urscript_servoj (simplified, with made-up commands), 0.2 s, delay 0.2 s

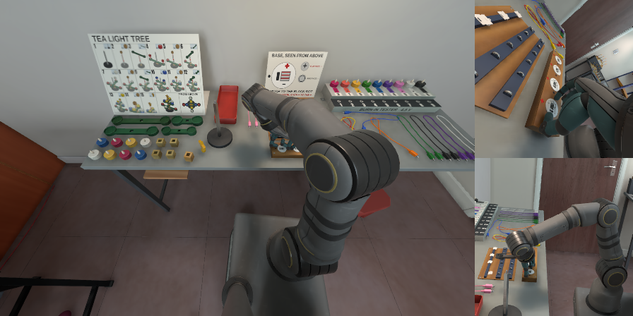R joints -12 12 13 102 -31 99 129, 377 37 18, -14 -5 -99, -20 -98 7, 19, tips 14 19 90, 14 62 92, 5 37 53. Torso joints 240. Base. Camera 10 165 478, 56 5 -83, 9 -100 0
servoj([-0.2025, 0.2050, 0.2243, 1.7728, -0.5363, 1.7210, 2.2431])
rq_move(196)
set_thumb([0.014, 0.019, 0.090])
set_index([0.014, 0.062, 0.092])
set_middle([0.005, 0.037, 0.053])
set_torso([0.240])
set_base([0.000, 0.000, 0.0000])

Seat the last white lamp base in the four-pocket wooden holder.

servoj([-0.2054, 0.1371, 0.2317, 1.8200, -0.5541, 1.6740, 2.2266])
rq_move(183)
set_thumb([0.013, 0.014, 0.091])
set_middle([0.005, 0.038, 0.053])
set_base([0.000, 0.000, 0.0001])
